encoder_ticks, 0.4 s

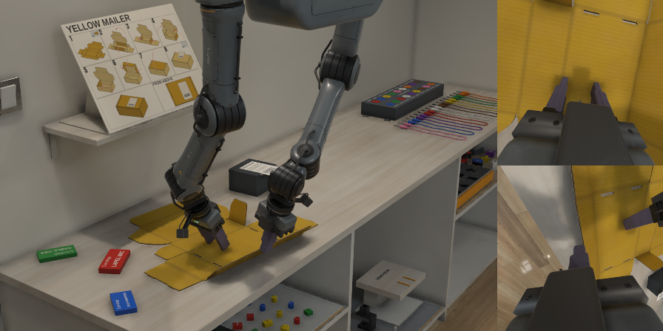R joints 14 5 -115 67 15 -64 12, 112 30 61, 33 0 -94, 94 0 33, 0. L joints 1 -3 -9 44 -31 -36 -61, 288 40 20, 0 -47 -88, -100 0 0, 46. Torso joints 717. Base. Camera -1129 1363 969, 65 -67 -35, -72 -70 -1
2210,2107,734,2809,2218,1325,2184,0,2054,2015,1949,2547,1694,1642,1356,46,717,0,0,2048

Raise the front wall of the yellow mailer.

2272,2089,661,2805,2303,1292,2182,0,2058,2014,1946,2528,1701,1653,1348,47,717,0,0,2048
